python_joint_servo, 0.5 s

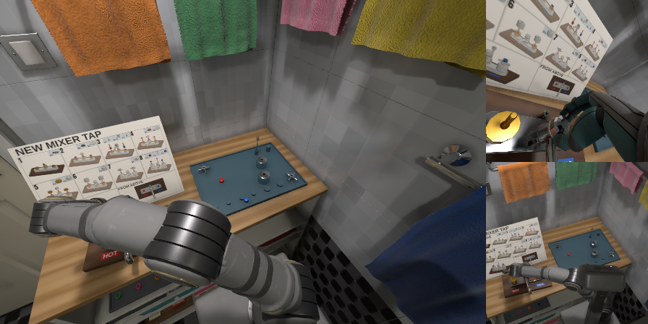R joints -62 29 -15 84 -32 70 102, 435 295 107, 1 1 -100, 75 -66 0, 28, tips 9 18 104, 21 59 105, 5 59 105. Torso joints 467. Base. Camera 13 123 623, 65 -32 -69, -45 -90 0
arm.servo_j([-1.087, 0.505, -0.265, 1.468, -0.554, 1.228, 1.777])
arm.gripper.move(0.028)
arm.move_thumb(0.009, 0.018, 0.104)
arm.move_index(0.021, 0.059, 0.105)
arm.move_middle(0.005, 0.059, 0.105)
torso.move(0.467)
base.move(0.000, 0.000, 0.000)

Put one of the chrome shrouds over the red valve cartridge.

arm.servo_j([-1.009, 0.178, -0.326, 1.811, -0.647, 1.090, 1.638])
arm.gripper.move(0.059)
arm.move_thumb(0.012, 0.003, 0.104)
arm.move_index(0.020, 0.075, 0.105)
arm.move_middle(0.005, 0.077, 0.105)
